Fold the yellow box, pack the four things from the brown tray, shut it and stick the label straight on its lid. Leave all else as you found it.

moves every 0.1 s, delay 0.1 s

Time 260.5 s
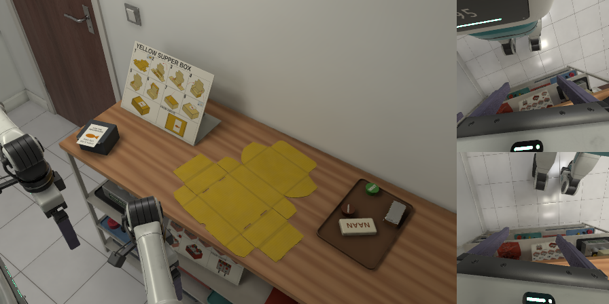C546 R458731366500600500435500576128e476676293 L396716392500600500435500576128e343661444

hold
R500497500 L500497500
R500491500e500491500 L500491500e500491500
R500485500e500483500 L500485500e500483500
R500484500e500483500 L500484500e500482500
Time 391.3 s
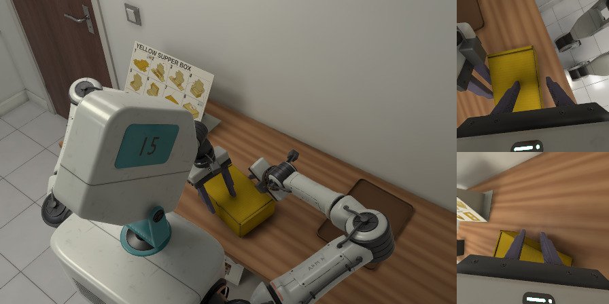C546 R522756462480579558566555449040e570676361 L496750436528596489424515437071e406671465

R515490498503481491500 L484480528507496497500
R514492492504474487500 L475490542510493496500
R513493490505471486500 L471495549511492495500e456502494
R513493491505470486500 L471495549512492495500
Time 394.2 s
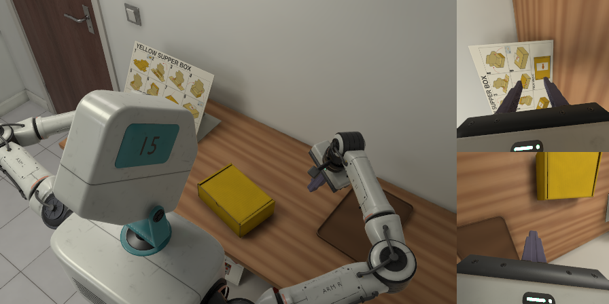C546 R561736440486595527456469584000e578681347 L442733521538562569470579446058e347693443

R498499499 L498499499 B462499535
R497498500 L497499498 B452498544
B448498547
R500500500500500500500 B452498544
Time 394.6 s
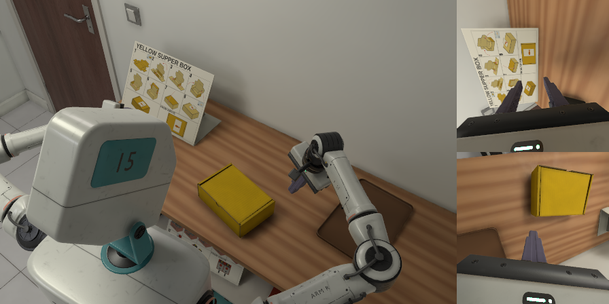C546 R543736438483595526448469580000e569681347 L417733507531562572475578443058e331693420

B462498535
B477499522
hold
R502501501 L502502502
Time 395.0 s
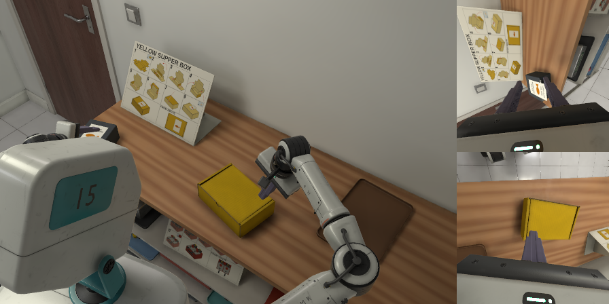C546 R524736432481595524439469573000e560681346 L391732487524562575481579441058e314693391

R502501500 L502501502
hold
hold
hold
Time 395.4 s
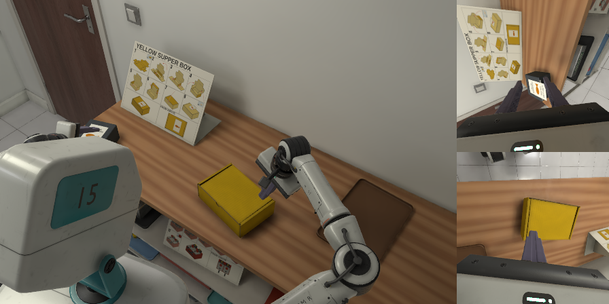C546 R525736433480595524439469573000e560681346 L391733488524562575481579441058e315693392

hold
R497505503 L492503504
R494509505 L483507508
R496507504 L475511512
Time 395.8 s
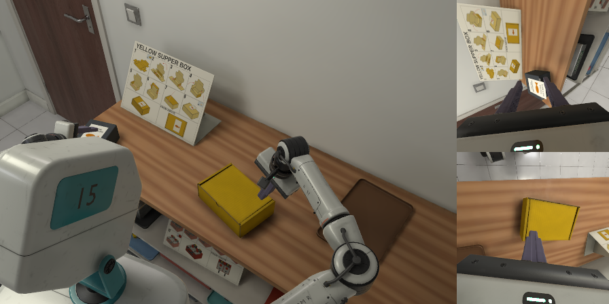C546 R524738434480595524439469573000e560682346 L389734489523562575481579441058e315693392

R499502501 L472512513
L476510511
L483507508
L491504505
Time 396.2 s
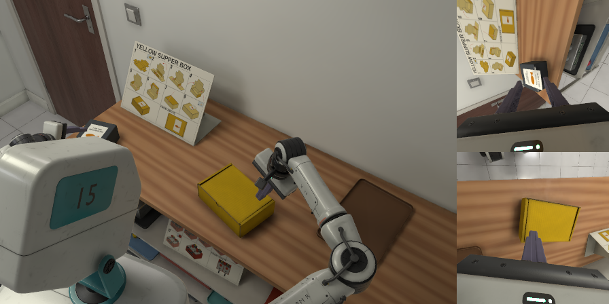C546 R523739434480595524439469573000e559682347 L378738494524562575481579441058e312697387

L497501502
L499500500
hold
L500500500501501500500
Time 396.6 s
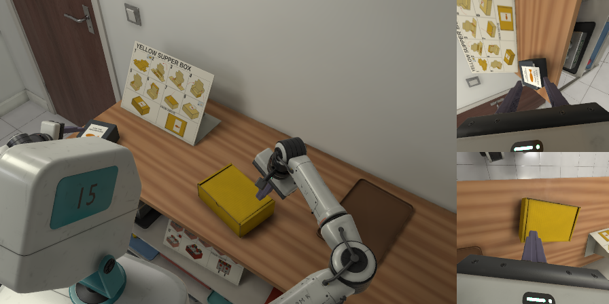C546 R523739434480595524439469573000e559682347 L376739494524562575481579441058e312697386

hold
L500500500500500500500
L501501501
L502506506
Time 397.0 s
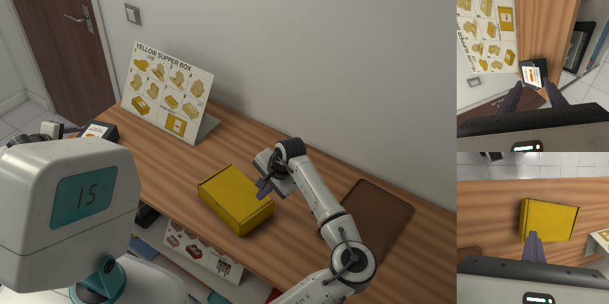C546 R523739434480595524439469573000e559682347 L376739495524561575481579442058e312698386

L503511511499500500500
L504513513
L504511512500500500460
L503507508500500500460
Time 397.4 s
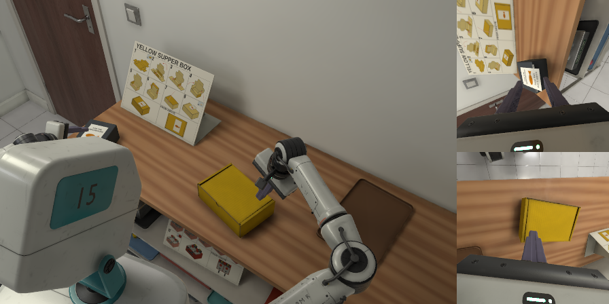C546 R523739434480595524439469573000e559682347 L378744499524562575481578441058e314696390

L502503504500500500460
L500501502500500500460
L500500501500500500469
hold
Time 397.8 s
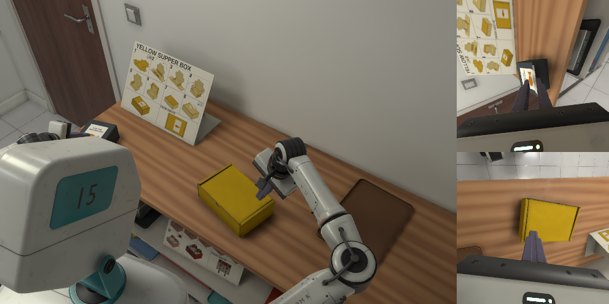C546 R523739434480595524439469573000e559682347 L378745501524562575481578441018e315695393

hold
hold
hold
hold
